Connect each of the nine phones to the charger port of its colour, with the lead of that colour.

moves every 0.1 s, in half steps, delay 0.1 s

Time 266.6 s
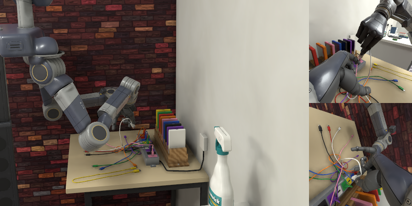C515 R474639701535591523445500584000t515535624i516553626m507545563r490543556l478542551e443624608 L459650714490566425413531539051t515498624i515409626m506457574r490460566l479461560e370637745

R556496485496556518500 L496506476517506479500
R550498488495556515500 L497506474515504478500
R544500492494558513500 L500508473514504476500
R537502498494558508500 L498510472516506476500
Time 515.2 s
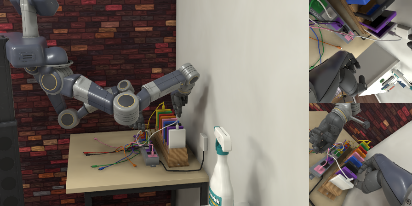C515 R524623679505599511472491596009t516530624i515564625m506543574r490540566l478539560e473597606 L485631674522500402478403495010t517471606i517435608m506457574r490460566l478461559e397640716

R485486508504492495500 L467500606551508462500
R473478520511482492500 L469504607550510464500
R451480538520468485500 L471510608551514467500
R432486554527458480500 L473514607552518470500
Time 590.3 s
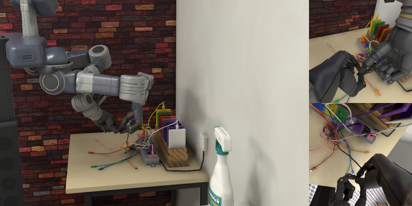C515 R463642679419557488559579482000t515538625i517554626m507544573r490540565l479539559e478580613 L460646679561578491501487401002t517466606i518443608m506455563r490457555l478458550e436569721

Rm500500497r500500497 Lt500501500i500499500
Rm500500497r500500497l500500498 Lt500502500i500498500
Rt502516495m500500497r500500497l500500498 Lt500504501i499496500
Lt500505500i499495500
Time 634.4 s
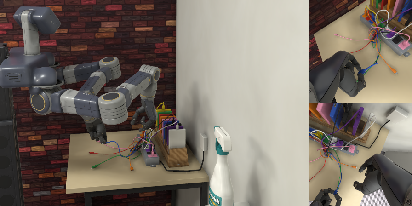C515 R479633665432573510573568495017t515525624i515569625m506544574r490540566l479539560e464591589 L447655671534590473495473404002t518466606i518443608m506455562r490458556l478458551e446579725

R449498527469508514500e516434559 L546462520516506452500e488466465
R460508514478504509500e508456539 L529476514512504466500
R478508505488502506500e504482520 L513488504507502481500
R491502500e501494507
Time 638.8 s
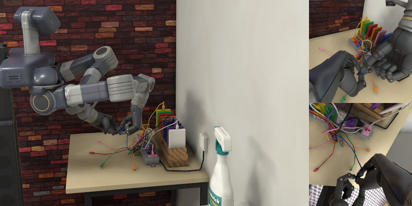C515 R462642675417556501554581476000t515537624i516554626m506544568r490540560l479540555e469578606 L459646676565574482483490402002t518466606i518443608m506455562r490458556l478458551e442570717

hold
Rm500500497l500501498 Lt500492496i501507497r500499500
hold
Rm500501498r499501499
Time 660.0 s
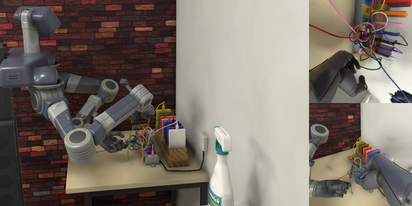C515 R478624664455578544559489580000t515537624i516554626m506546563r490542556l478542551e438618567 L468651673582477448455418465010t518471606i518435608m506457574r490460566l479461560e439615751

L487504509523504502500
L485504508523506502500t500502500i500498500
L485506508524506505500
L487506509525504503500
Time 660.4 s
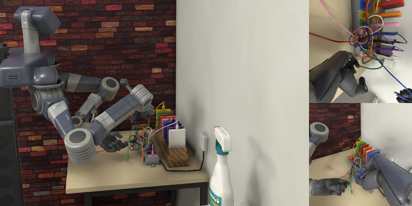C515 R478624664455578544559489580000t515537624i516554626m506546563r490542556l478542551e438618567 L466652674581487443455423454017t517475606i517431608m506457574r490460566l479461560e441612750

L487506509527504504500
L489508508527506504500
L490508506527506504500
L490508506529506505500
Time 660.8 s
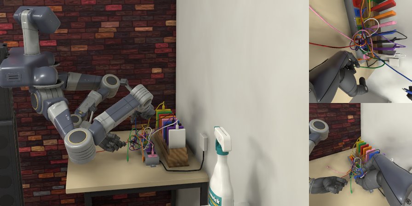C515 R478624664455578544559489580000t515537624i516554626m506546563r490542556l478542551e438618567 L463655676579501439455432441018t517476606i517430608m506457574r490460566l479461560e442608749

L492508507531506504500
L495508506531506504500
L496510503529506505500
L499512502529506505500
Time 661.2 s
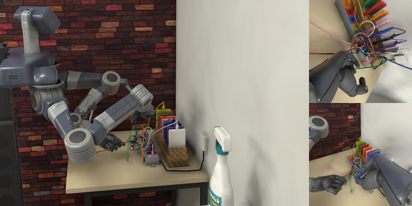C515 R478624664455578544559489580000t515537624i516554626m506546563r490542556l478542551e438618567 L462658677576518437454446429018t517476606i517430608m506456574r490460566l479461560e444604746

L499512502531506504500
L499512502531506504500
L502512501530506503500
L504512502530504503500
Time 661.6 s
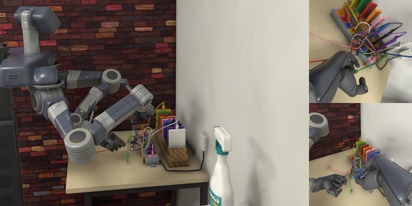C515 R478624664455578544559489580000t515537624i516554626m506546563r490542556l478542551e438618567 L462661677572535440452462421018t517476606i517430608m506456574r490460566l479461560e445600741

L504512500529504505500
L504512497527506504500
L504512500527506504500
L504512500527504504500
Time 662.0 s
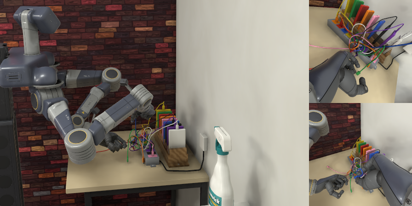C515 R478624664455578544559489580000t515537624i516554626m506546563r490542556l478542551e438618567 L463664677568549446450478416018t517476606i517430608m506456574r490460566l479461560e446598736

L505512498525504503500
L505510498522506504500
L505510498522506504500
L503510499521504503500
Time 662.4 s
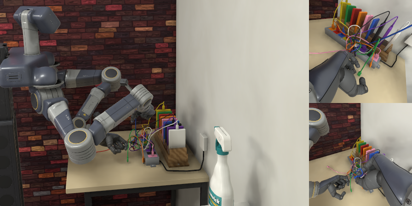C515 R478624664455578544559489580000t515537624i516554626m506546563r490542556l478542551e438618567 L464668677565561454447492416018t517476606i517430608m506456574r490460566l479461560e447596731

L500506500
L499500502504500500500
hold
hold
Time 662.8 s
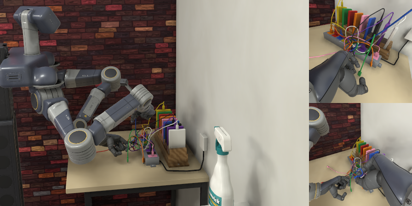C515 R478624664455578544559489580000t515537624i516554626m506546563r490542556l478542551e438618567 L465669677563566459446500416018t517476606i517430608m506456574r490460566l479461560e447595729

L500506504503496504500t500496500i500504500
L503512508505490509500t500498499i500502499
L502516510506488512500t500497500i500503500
L504518511506488512500i500502499
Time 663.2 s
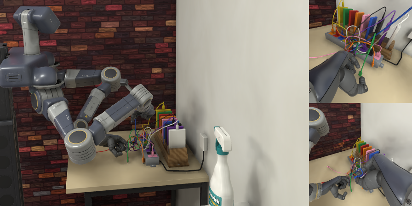C515 R478624664455578544559489580000t515537624i516554626m506546563r490542556l478542551e438618567 L466671678562569463448500414014t517474606i517433608m506457574r490460566l479461560e447596729

L505520509506488512500t501496499i501505498m500500497r500500498l500499498
L505518507504490511500t500501500i500501500m499500500r499500500l500499500
L507516503504494506500t500498499i500503499m500500499r500500499l500500499
L511516501t500501501i500498502m500500502r500500501l500500501
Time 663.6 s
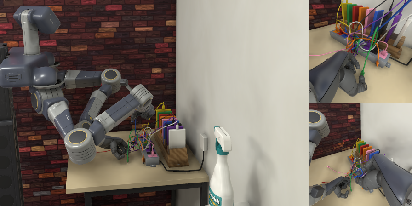C515 R478624664455578544559489580000t515537624i516554626m506546563r490542556l478542551e438618567 L467675680559576471456499410010t517471605i518436606m506457573r490460565l478461559e447598729

L511516496t500500501i500499501
L509514495
L504508497
hold
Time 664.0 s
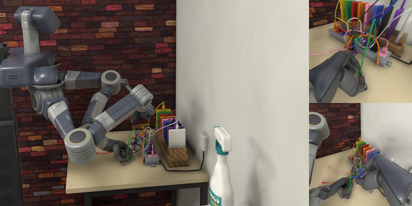C515 R478624664455578544559489580000t515537624i516554626m506546563r490542556l478542551e438618567 L469679679558576472457500410011t517472606i518435608m506457574r490460566l478461560e446600727

hold
hold
Lt500498500i500502500
Lt500495500i500505500
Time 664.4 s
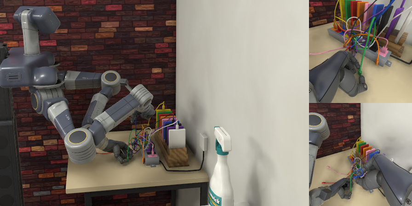C515 R478624664455578544559489580000t515537624i516554626m506546563r490542556l478542551e438618567 L470679679558576472457500410011t517472607i518435608m506457574r490460566l478461560e446600727

hold
Li500505500
Lt500498500i500505500
Li501505500
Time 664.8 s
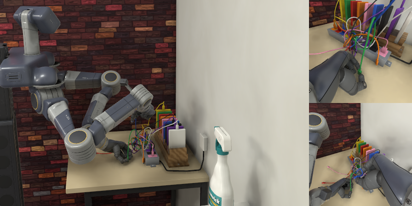C515 R478624664455578544559489580000t515537624i516554626m506546563r490542556l478542551e438618567 L470679679558576472457500410004t517467607i518440608m506457574r490460566l478461560e446600727

Lt500502499i500501499
Lt501498498i501504498m500500499r500500499l501500499
Lt501494497i501506497m500500497r500500497l501500497
Lt501493497i501507497
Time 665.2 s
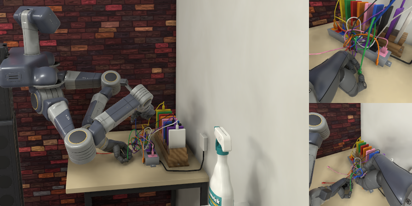C515 R478624664455578544559489580000t515537624i516554626m506546563r490542556l478542551e438618567 L470679679558576472457500410003t518468606i519442608m506457574r490460565l479461559e446600727

Lm500500497r500500497
Lt500496499i501504499m500500497r500500497l501500498
Lm500500497l501500498
Lt500497500m500500497r500500497l500500498
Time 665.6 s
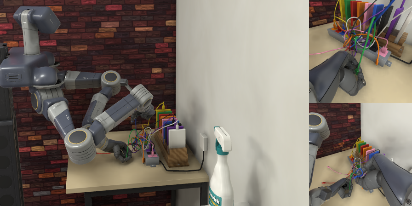C515 R478624664455578544559489580000t515537624i516554626m506546563r490542556l478542551e438618567 L470679679558576472457500410000t518462604i520448606m506457570r490460562l479461556e446600727

Lt500497499i500503499m500500497r500500497l500500498
Lt500496499i500503499m500500497l500500498
Li500503499m500500497r500499497l500499498
Lm500500497l500499498
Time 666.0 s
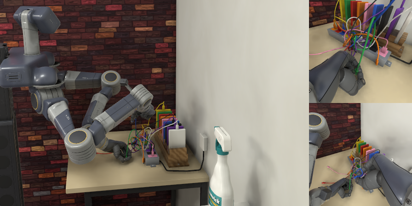C515 R478624664455578544559489580000t515537624i516554626m506546563r490542556l478542551e438618567 L470679679558576472457500410000t518460605i520450606m506457566r490460559l479460553e446600727

Lt501496499i501504499m500499498
Lr499499499l500499499
Lt501495498m500499499
Lt500494497i500505497m500499499r499498499l500499499
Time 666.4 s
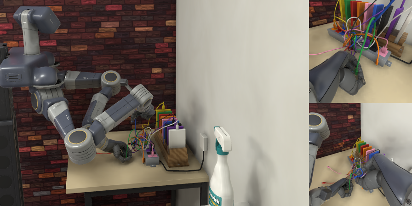C515 R478624664455578544559489580000t515537624i516554626m506546563r490542556l478542551e438618567 L470679679558576472457500410000t518460606i520450607m506456563r490459557l478459552e446600727

hold
Lt500496498i500502498m500500501r500499501l500500501
Lt500503501i499494500m500500502r500500503l501502503
Lt499509501i498487501m500501506r500502508l501503505
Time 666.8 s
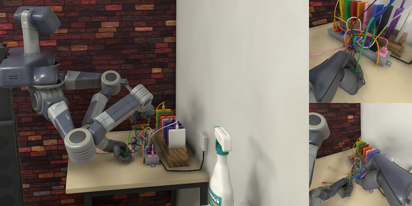C515 R478624664455578544559489580000t515537624i516554626m506546563r490542556l478542551e438618567 L470679679558576472457500410000t518460606i519450607m506455563r490457557l478458552e446600727

Lt500512502i498486501m500501510r500501505l500501504
Ll500501503
Lt500504499r500500502
Lt500501499m500500502l501500502
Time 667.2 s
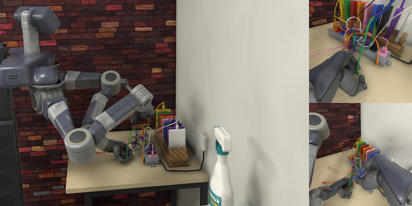C515 R478624664455578544559489580000t515537624i516554626m506546563r490542556l478542551e438618567 L470679679558576472457500410010t518471607i518436608m507456573r490459562l478461556e446600727

Lr500500502l501500502
Lr500500502
Ll500500502
L496498503500496500500r500501501
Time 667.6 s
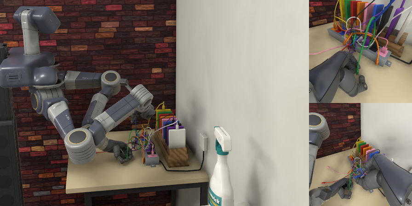C515 R478624664455578544559489580000t515537624i516554626m506546563r490542556l478542551e438618567 L470679679558576472457500410011t518471606i518435608m507456574r490459565l479461558e446600727

L493498505500490500500r500501501
L490498506499488497500
L489498508499488497500
L491498509499486497500
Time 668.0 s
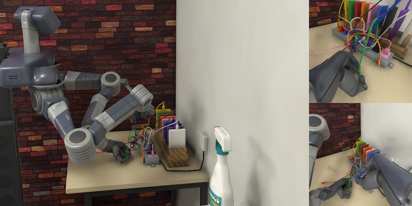C515 R478624664455578544559489580000t515537624i516554626m506546563r490542556l478542551e438618567 L469679680561576476463500407011t518471606i518435608m507456574r490460566l478461560e446601726

L491498509499486497500
L492498507500490500500
hold
L497500501500500500500
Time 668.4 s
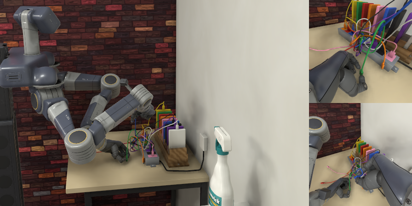C515 R478624664455578544559489580000t515537624i516554626m506546563r490542556l478542551e438618567 L467679682563575481471500404011t518471606i517435608m507456574r490460566l478461560e446603726

hold
Lt500499500i500501500
Lt500495500i501505500
L500498500
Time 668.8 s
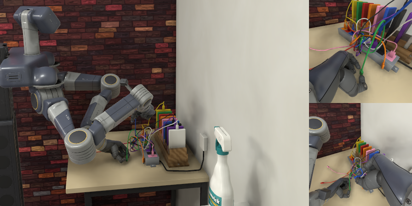C515 R478624664455578544559489580000t515537624i516554626m506546563r490542556l478542551e438618567 L467679682563575481471500404010t518471606i518435608m507456574r490460566l478461560e446603726

Li501505500
Lt500498500i500505500
L499500502i500505500
Li499500500
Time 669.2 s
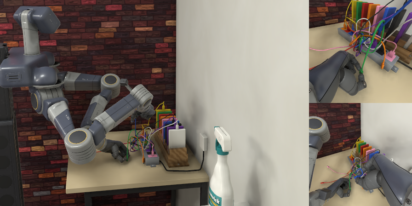C515 R478624664455578544559489580000t515537624i516554626m506546563r490542556l478542551e438618567 L468679682563575481471500404002t518466606i518442608m507456574r490460566l478461560e446603725

Lt500499499i500503499r500500499l501500499
Lt500497498i501504498m500500497r500500497l501500497
hold
Li501504498m500500497r500500497
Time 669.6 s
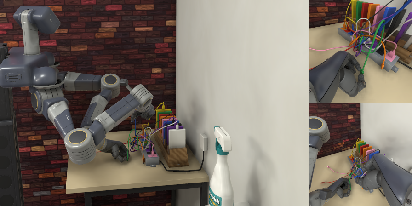C515 R478624664455578544559489580000t515537624i516554626m506546563r490542556l478542551e438618567 L468679682563575481471500404002t517466606i519443608m507456572r490460564l479461558e446603726

Lm500500497r500500497l500500497
Lm500500497
Lt500496498m500500497r500500497
L488496501498498504500m500500497r500499498l501499498
L476492500500496509500e503480490
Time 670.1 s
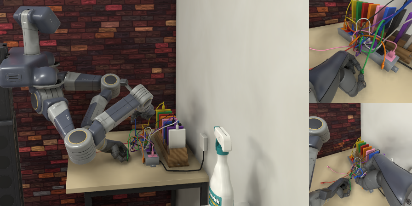C515 R478624664455578544559489580000t515537624i516554626m506546563r490542556l478542551e438618567 L468679682563575481471500404002t517466606i519443608m507456568r490460561l479461555e446603726

L467490500500494513500e504464482
L462488500499494515500i501504499m500499498r500499498l500499499e503462484
L460488501499492517500t501499500i500502500m500499499r500499499e501478494
L458488500499492520500t501499500i500502500e500482496
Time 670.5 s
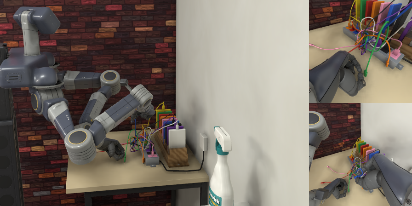C515 R478624664455578544559489580000t515537624i516554626m506546563r490542556l478542551e438618567 L461678682557581483475497403000t517463604i519447606m507456566r490459559l479460553e446598723

L457492502499492520500t500498502i500502501m499501509r500501508l500502507e501476494
L455492501499492520500t500497502e500480491
L453492500499492520500i500501501
L464494501499494515500t500496500
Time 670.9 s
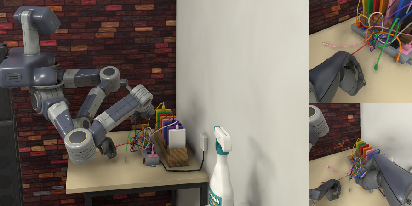C515 R478624664455578544559489580000t515537624i516554626m506546563r490542556l478542551e438618567 L452676682545588486481494402000t518461606i519448608m506457572r490460564l479461558e447593722

L482498500t500499499i500502499
Lt500498498i500503498m500500498r500500497l500499498
L499500502m501500497l501500497
L497500501m501500497r500500497l501500497
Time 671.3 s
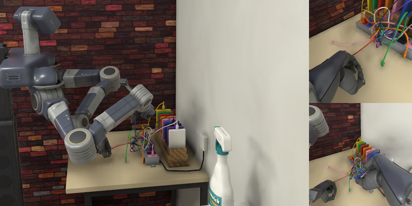C515 R478623664455578544559489580000t515537624i516554626m506546563r490542556l478542551e438618567 L447675681539591486484492402000t518460606i519448608m506457573r490460566l478461559e447594722

L497498501m500500498r500500498l501500498
L500488504498502495500t500501500i500499500
L505476509495506487500t499511502i498487501m500500501r500500501l500500501
L508470511496510480500t497519502i497477500m500500502r500500502l500500503
